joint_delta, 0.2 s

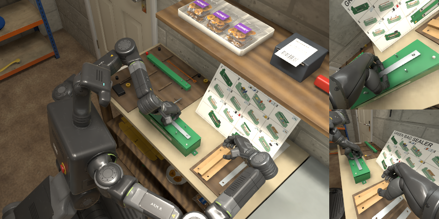R joints 106 65 -81 77 138 -79 -29, 522 -303 950, -28 44 -85, 64 75 17, 35, tips 15 22 124, 21 72 125, 4 72 125, -12 73 122, -28 74 109. L joints 115 13 -93 118 66 -99 114, 443 -23 868, 2 -2 -100, -99 -17 -1, 6, tips 18 -32 107, 18 -60 109, 6 -45 63, -10 -43 56, -22 -42 51. Torso joints 151. Base. Camera -15 -746 2000, 32 55 -77, 86 -51 0

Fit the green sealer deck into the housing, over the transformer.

R500500500500500500500501t500500500i500500500m500500500r500500500 L495498496500494500504494t502486492i503516489m500500500r500500500l500500500 B500500500
